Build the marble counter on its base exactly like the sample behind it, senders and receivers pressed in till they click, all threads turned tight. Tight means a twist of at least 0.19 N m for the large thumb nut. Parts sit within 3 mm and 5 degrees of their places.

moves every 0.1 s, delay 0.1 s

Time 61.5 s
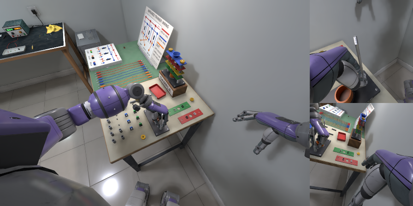C555 R581600286483599497486500599096t515488623i521606624m504606625r487607622e622526200 L508637313506591458401500486001t516464624i516442625m507455562r490457555e423583289

Lt501487496
hold
Lt501490497i502510497
L500500500t500497499i500503499
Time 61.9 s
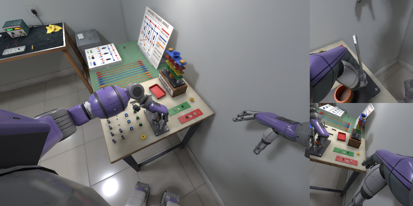C555 R581600286483599497486500599096t515488623i521606624m504606625r487607622e622526200 L508637313506591458401500486001t516464624i516442625m507455562r490457555e423583289

Lt501500500i500499500
Lt500501500
Lt500502500i500498500
Lt500502500i500498500
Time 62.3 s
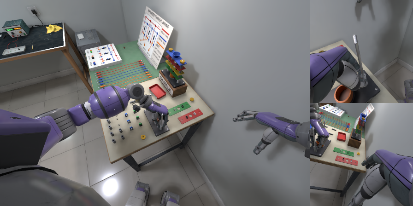C555 R581600286483599497486500599096t515488623i521606624m504606625r487607622e622526200 L508637313506591458401500486004t516466625i516440626m507455562r490457555e423583289

Lt500506500i499495500m500500502r500501502
Lt500507500i500494500r500501505
Li500495500m500501507r500502507
Lm500502508r500502506
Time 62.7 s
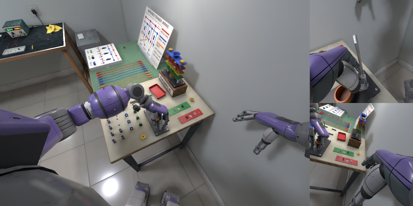C555 R581600286483599497486500599096t515488623i521606624m504606625r487607622e622526200 L508637313506591458401500486014t516473625i516433626m507455565r490458560e423583289

L500498500r500501505
L500488501500499500500t499500500m499499503
L499476503501496500500m499500502r500500502
L498469507502491500500m500500502
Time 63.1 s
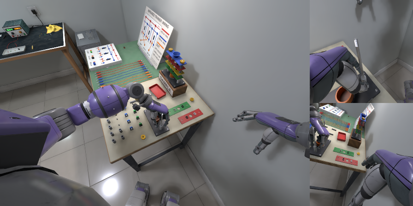C555 R581600286483598497486500599096t515488623i521606624m504606625r487607622e622526200 L508633314507591459401500483015t515474624i516432626m506456572r490460565e421582289

L496470510503488501500m500500502r500500501
L497474510503488501500
L498481508502490500500m500500501
L499491504501495500500
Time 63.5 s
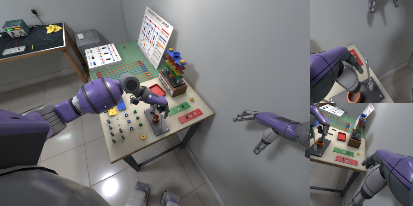C555 R581600286483599497486500599096t515488623i521606624m504606625r487607622e622526200 L508623317512592464405500469014t515474624i516432626m506456574r490460566e417579290

hold
L500500500
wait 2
Lt500504501i499495501
Lt500516502i499482502
Lt500528501i499470500
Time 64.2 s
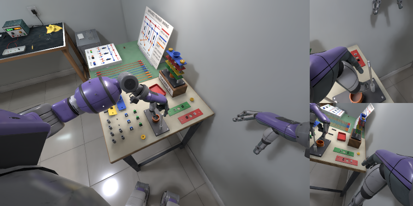C555 R581600286483599497486500599096t515488623i521606624m504606625r487607622e622526200 L507621318513593464406500467018t515476625i515429626m506457574r490460566e416578289

Lt500532498i500470497
Lt501523496i501481496
hold
hold
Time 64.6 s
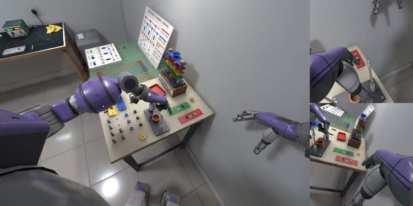C555 R581600286483599497486500599096t515488623i521606624m504606625r487607622e622526200 L507621318513593464406500467068t515509624i515397625m506457574r490460566e416578289

Lt500502500
hold
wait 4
L503490503502493501500t500492502i500503501
L506480507504486502500t500486502i500509501
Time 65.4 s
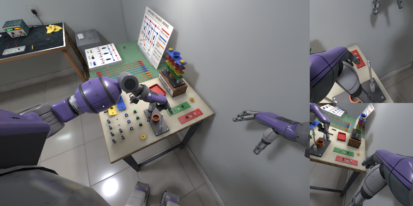C555 R581600286483599497486500599096t515488623i521606624m504606625r487607622e622526200 L507621318513593465406500466071t515512623i515397625m506457574r490460566e415578289

L510471510505481503500t500485500i500512501
L513470510505479503500t500489496i500511497
L516471514505476503500t500491491i500510491
L518478516505476504500t500489484i500511484
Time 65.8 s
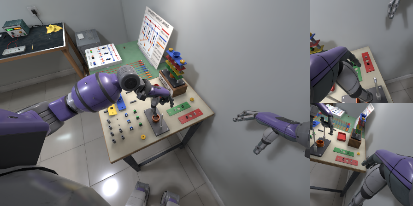C555 R581600286483599497486500599096t515488623i521606624m504606625r487607622e622526200 L512610323517595476419500441045t516495622i515412624m506457574r490460566e418578291

L522484519505476505500t501491493i500505496
L524490521504476505500t499495499i500504498m500500498r500500498
L525497523504476505500t500499496i501502494m499500500r500501500
L525505522504476506500t499499497i500501498m499500500r500501500
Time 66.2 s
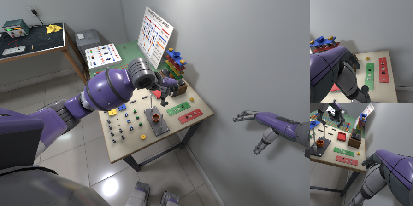C555 R581600286483599497486500599096t515488623i521606624m504606625r487607622e622526200 L521604331518598488444500417031t516485614i516421615m506457573r490460565e433582296

L523512519503476506500t500497497i500502500m500500498r500500498
L520518516503476506500t499502500i499498500m501500501r500499501
L516525513502477507500t500500501i500502497m501500500r500499500
L513530511501477507500t500497500i500505496m500500498r500499498
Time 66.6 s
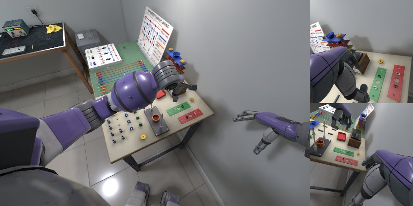C555 R581600286483599497486500599096t515488623i521606624m504606625r487607622e622526200 L530609339512599497475500403030t515484610i515422612m506457573r490460565e450585296

L511534509501476507500t500500497i500499497m500500501r500500501e536504494
L510537507500476507500t500501499i500499500m500500501r500501501e537503493
L509539507500476507500t501502498i500497499m500500502r500501502e538501492
L508541506499477507500
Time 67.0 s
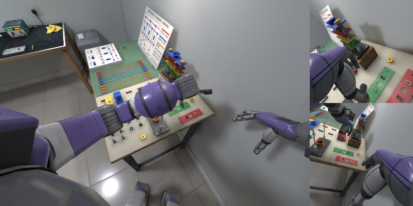C555 R581600286483599497486500599096t515488623i521606624m504606625r487607622e622526200 L534621343505600500505500400029t515483608i516423609m506457574r490460565e462586294

L508544505499477507500e542492494
L507546504498479506500e542484500
L504540504499485504500e532483502
L501531503499492502500e522488501
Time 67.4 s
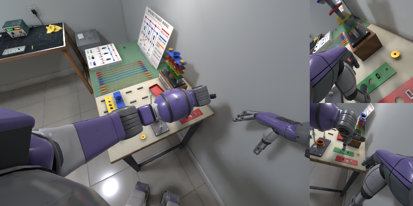C555 R581600286483599497486500599096t515488623i521606624m504606625r487607622e622526200 L537639345495600498537500407030t516484607i516422608m506457574r490460566e479583291

L500525500e513493500
L500517499e507497499
L500508500e502499500
L500503500
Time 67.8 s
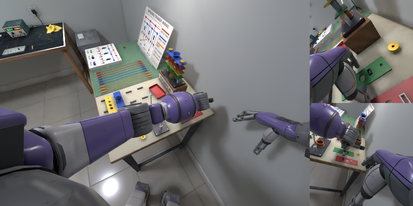C555 R581600286483599497486500599096t515488623i521606624m504606625r487607622e622526200 L537649346494600497543500410030t516484607i516422608m506457574r490460566e486579291

hold
hold
hold
L500502500
